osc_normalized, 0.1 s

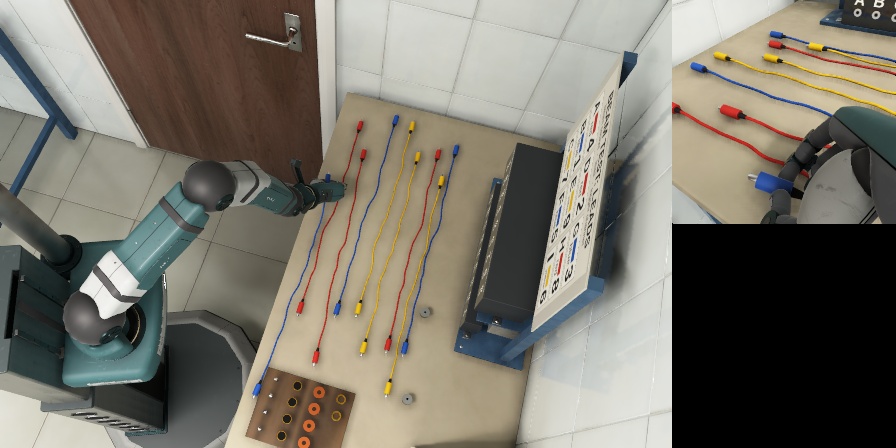R 538 424 847, -6 64 -76, 97 -15 -20, 1, tips 17 35 105, 19 57 108, 6 45 63. Base. Camera 510 -343 2420, 3 38 -93, 100 -8 -1

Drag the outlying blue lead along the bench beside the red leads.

[0.057, 0.124, -0.003, 0.013, 0.036, -0.009, 1.00, 0.000, 0.000, 0.000, 0.000, 0.000, 0.000, 0.000, 0.000, 0.000, 0.000, 0.000, 0.000]
